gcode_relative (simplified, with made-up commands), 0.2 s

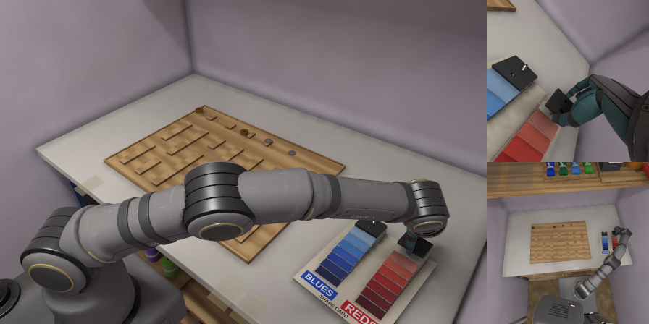R 543 -388 64, 0 -2 -100, 99 -10 0, 23, tips 14 14 105, 13 64 105, 5 37 53. Base. Camera -25 -444 651, 58 53 -62, 65 -76 -4

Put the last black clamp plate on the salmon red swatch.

G91 G1 X0.0 Y1.0 Z-0.7 A0.0 B0.0 C0.0 S8.1
